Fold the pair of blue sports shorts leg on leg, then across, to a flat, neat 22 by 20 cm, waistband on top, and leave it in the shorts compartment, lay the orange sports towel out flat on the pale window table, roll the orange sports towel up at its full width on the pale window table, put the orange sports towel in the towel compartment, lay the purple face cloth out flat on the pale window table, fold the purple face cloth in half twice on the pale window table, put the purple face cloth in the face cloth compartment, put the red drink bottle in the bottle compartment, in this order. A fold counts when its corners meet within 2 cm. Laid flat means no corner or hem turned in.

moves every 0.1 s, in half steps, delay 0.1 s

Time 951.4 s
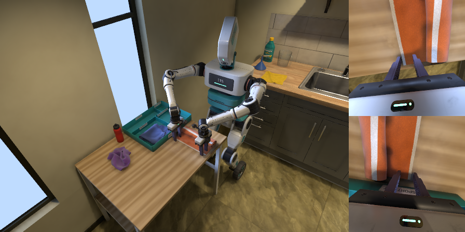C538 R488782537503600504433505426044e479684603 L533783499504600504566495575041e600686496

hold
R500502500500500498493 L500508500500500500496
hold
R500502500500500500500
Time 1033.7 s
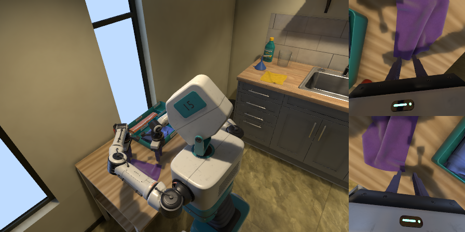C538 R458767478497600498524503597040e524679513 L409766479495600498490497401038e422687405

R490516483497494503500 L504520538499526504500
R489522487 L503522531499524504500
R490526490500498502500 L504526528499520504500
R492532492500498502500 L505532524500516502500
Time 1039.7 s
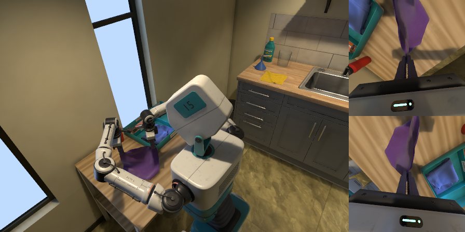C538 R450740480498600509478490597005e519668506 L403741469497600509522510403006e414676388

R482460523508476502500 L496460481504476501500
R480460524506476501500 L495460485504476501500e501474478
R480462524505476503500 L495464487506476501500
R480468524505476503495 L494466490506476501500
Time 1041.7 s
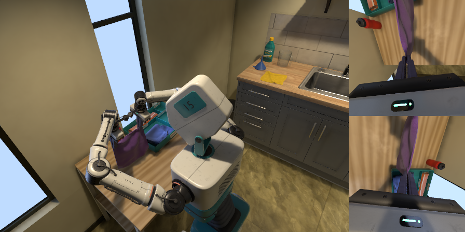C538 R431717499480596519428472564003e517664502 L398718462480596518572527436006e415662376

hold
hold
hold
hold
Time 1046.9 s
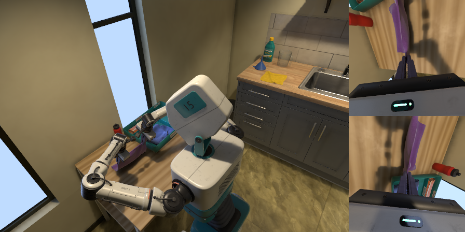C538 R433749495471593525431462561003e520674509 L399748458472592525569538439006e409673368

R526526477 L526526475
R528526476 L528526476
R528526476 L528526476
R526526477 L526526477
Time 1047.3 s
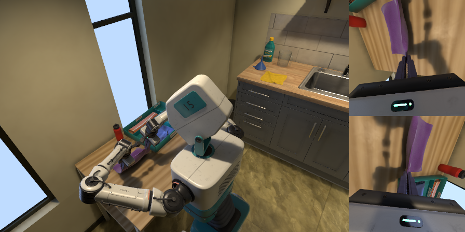C538 R438754491471593525431462561003e521675510 L405753453472592525569538439006e409674365

R526526477 L526526477
R528526476 L528526476
R528524476 L528524476
R526524475 L526524475
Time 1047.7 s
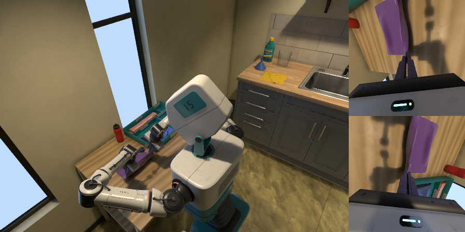C538 R445760485472593525431462561003e522676511 L412760448472593525569538439006e408676362

R526524475 L526526475
R526526475502500500500 L526526475500500500500e498504491
R528526476 L528524476
R528524476501500502500 L528522478501500502500
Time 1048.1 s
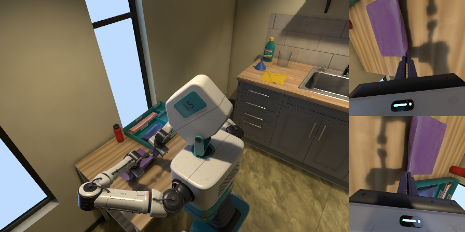C538 R451766479471592525431462561003e521678511 L417765442472592526569538439006e407678360

R528524478 L528526476
R528524478502500500500e493504496 L526524475502500500500
R526524475502500500500e486504491 L526524475502500500500
R526524475 L528524476
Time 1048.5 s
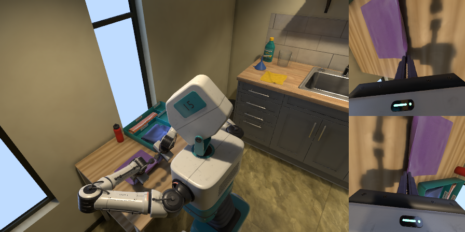C538 R457771474470592526431460561003e520680511 L424771437470592527569540439006e407681359

R528524476501500502500 L528524476501500502500
R528524476 L528524476
R528522476501500502500 L529524474
R528524476502500500500 L528524476
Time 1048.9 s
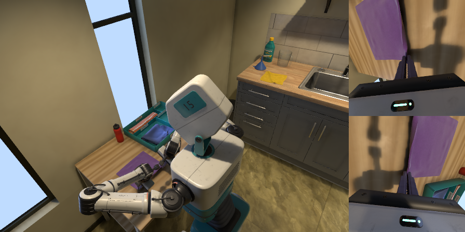C538 R463776469469591527432459561003e518683510 L430776431469591528568542440006e406685359

R526522477 L525522479501500502500e498514510
R515514487 L515514487
hold
R500500500
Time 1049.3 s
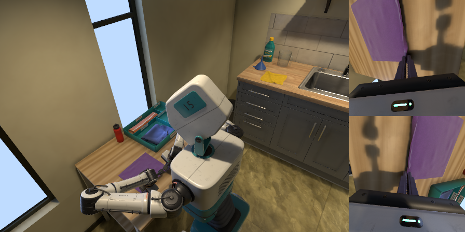C538 R467780465468591528432458560003e515686508 L434780428468590529568543440006e406688361

hold
R498500500501500502513 L500500500500500500511
hold
R500500500500500500523 L498500500498500500521
R497498503 L496500501
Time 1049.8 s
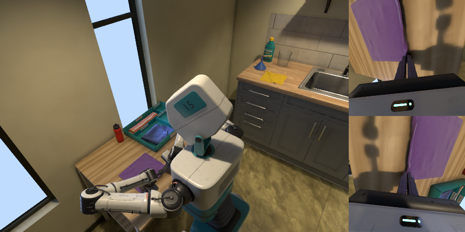C538 R467780465468590528432457560003e515686508 L434780428468590528568543440006e406688361

R494496507 L493498504
R492494506 L495496505500500498500
R495494505499500498500 L495496505499500498500
R502498500495500495500 L500498500495500495500
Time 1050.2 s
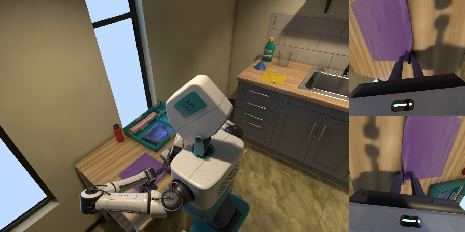C538 R466779466468591528432458560026e515686508 L433780428469591528568542440027e406688360

R508500494492500490500 L508500494490500490500
R511502488487500487500 L513500489487500487500
R514502485485500484500 L515502487485500484500
R518502484486500482500 L518502486486500482500
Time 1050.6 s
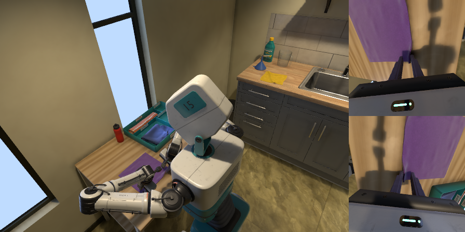C538 R467779465475594522430466563026e517685510 L434779427475595521571533437027e406686360

R518502484485500484500 L518500484486500482500
R520502484485500484500e509500506 L519500482487500485500
R521500482487500485500e502498500 L521500482489500487500
R518496484491500488500 L518498484489500487500
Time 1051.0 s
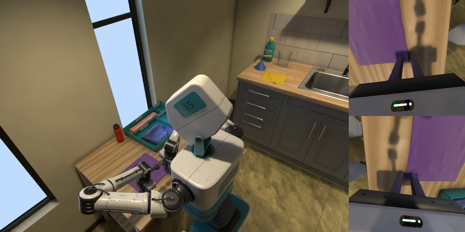C538 R471780461485598513427481565026e519685511 L438780424486598512574518435027e406684359

R518494486490500490500 L516494485490500490500
R513484489492500492500 L513484489492500492500
R506472493494500492506 L508472494494500492506
R500464500495500495500 L500464500495500495500e503478495
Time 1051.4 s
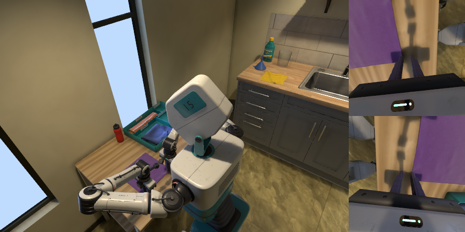C538 R475778458495600504425494566026e520685512 L442778420496600504575505434027e407683359

R495460505497500497512 L493458504497500497512e505474495
R487458513497500497500 L487458513497500497500e504480499
R477460519497500495500 L477462519497500497500e503484503
R467466529 L467468529499500498500e504486509
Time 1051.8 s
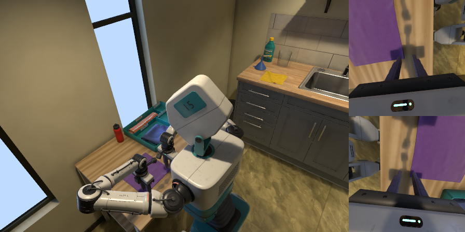C538 R474769459498600501425498566038e523681513 L441769421499600501575501434039e407679358

R459472534 L461472534
R458480538 L458480538
R461488534 L461488534
R477494521 L475494521
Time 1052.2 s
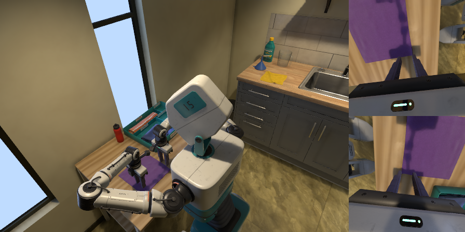C538 R466763466500600500425500566038e523680513 L433763429501600500575500434039e408676360

hold
hold
hold
hold
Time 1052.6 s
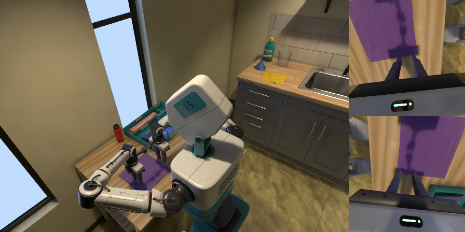C538 R463762469500600500425500566038e522680512 L430762431500600500575500434039e408677362

hold
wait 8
R487502513 L487500511
R471502526 L474500525498500500500
R466502531 L469502528
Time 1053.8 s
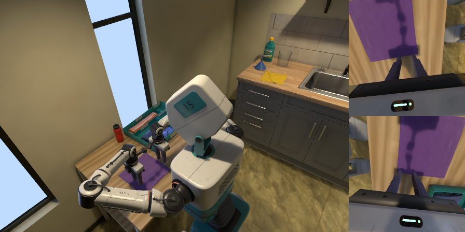C538 R462762470500600500425500566038e522680512 L428762432500600500575500434039e408677362

R468502532 L467504525
R470502530500500500500 L467504525500498500500e502500519
R469504528 L469504528
R469504530500500500500 L469504528
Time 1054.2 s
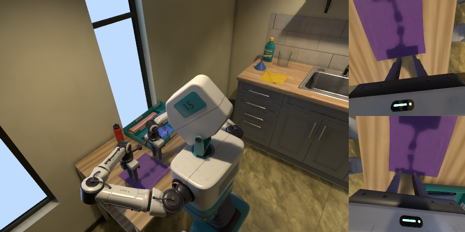C538 R455762477500600500425500566038e520682511 L421762438501600499575498434039e408678367

R469504530 L469504526
R471506528500500500500 L470506524500498500500
R471506528 L469506526
R471506528500500500500 L469506526
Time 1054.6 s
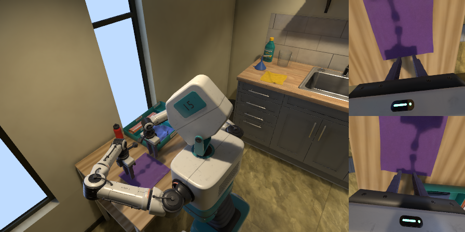C538 R448763483501600499425501566038e517685509 L414763444501600498576498435039e408679372

R471506528 L469506526
R469508530500500500500 L469508528500500500500e506506528
R469510530 L469510528e507508532
R468514532500500500500 L467512527500498498500e507510532
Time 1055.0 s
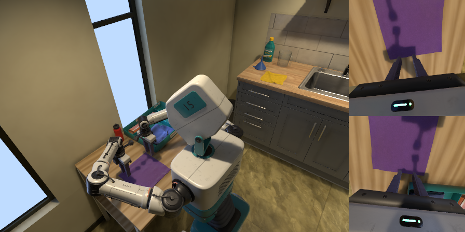C538 R441765490501600499425502566038e513687506 L408765450502600498576497435039e409682378

R468516532 L467514525499498498500e508516535
R471518528500500500500 L467518525
R471518526 L472520524500498500500
R474520525 L474522523500498500500
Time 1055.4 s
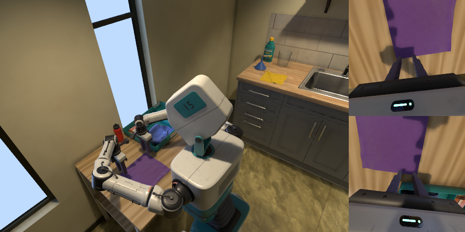C538 R434768496502600498425503566038e507691502 L400768456504600497577495436039e411685386

R477524521 L477524519
R482532516500500500500 L482532514500500500500
R487538513 L485538511
R492542508 L490540508
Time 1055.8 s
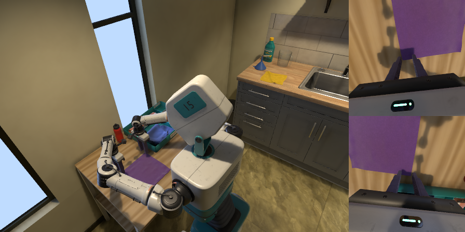C538 R429774501503600497425504566038e502696495 L396774460505600496577494436039e413691392

R495538503 L495538503
R498522500502500500500 L500524500
R498508500
L500500500
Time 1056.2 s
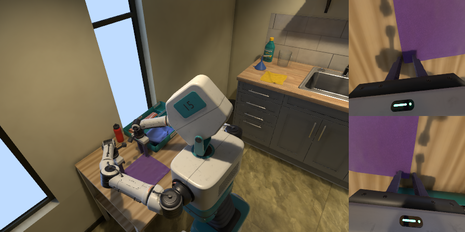C538 R428782502503600498425504566038e500701492 L394782461504600496577494436039e414696394

hold
hold
R500502500 L500502500
L500504500
R502504500 L500506500
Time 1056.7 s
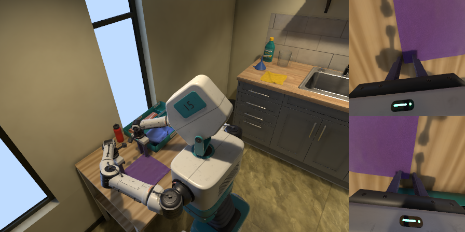C538 R428782502502600498425503566038e500701492 L394782461504600497577495436039e414696394

R500504500 L500506500
R500504500 L500506500
R500504500 L500506500
R500506500
R500506500500500500495 L500508500500500500494
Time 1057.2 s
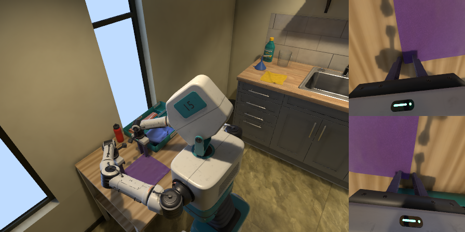C538 R428782502502600498425503566038e500702492 L394783461504600497577495436039e415696394

R500506500
hold
hold
R500508500500500500495 L500508500500500500495
L502508499
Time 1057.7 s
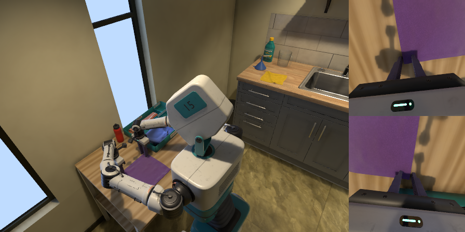C538 R428783502502600498425503566033e499702491 L394783461504600496577494437033e415696395

R502508499500500500495 L502508499500500502495
R503508497 L503508497
R503508497500500500495 L503508497500500500495
R505508495 L505508495
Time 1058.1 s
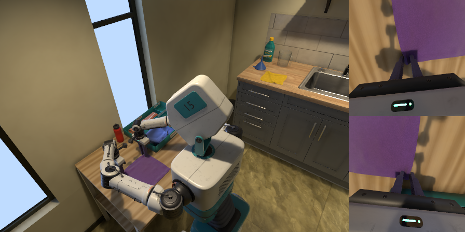C538 R429783501502600498425503566023e500702492 L395782461504600496577495437023e414696394

R505508497500500500496 L505508495500500500495
R505508495 L506508493
R505508497500500500493 L505510495500500500493
R505508495500500500493 L506510493500500500494
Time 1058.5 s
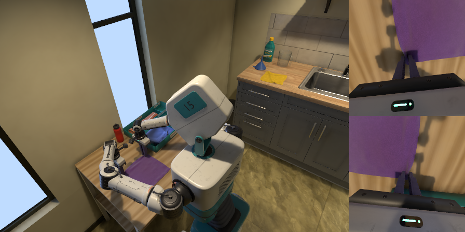C538 R430782501502600498425503566013e501701494 L396782460504600497577495437013e414696393

R505510497 L503510495
R505508497 L506510493
R507508496 L506510493
R505508497500500498490
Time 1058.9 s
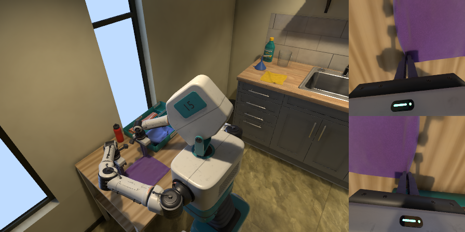C538 R430782500502600498425503566006e503701496 L397782459503600497577496437007e413695391

hold
hold
R505494497 L503494495500504500500
R505480495500500500500 L506480493500506502500
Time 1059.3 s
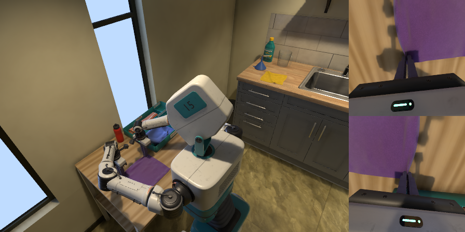C538 R431782499502600498425503566004e503700496 L397782459503600497577496437007e413695391

R505470495501500502500 L506470493501506502500
R507466496501500502500 L508466494503504503500
R510468492501500504500 L510468492503502505500
R512468491503500505500 L512470491503502505500
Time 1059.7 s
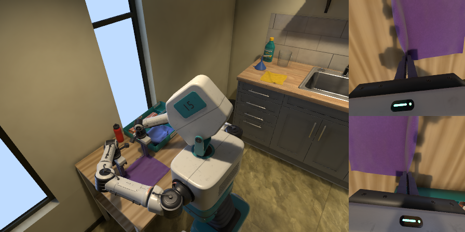C538 R432777498501600499425501566004e505696500 L398777457502600499575498434006e411691387

R515470489503500505500 L515470489503500505500
R515472487503500503500 L515472487503500503500e495472476
R516474485503500503500 L515474487505500503500
R518476486505500505500 L518476486505500505500
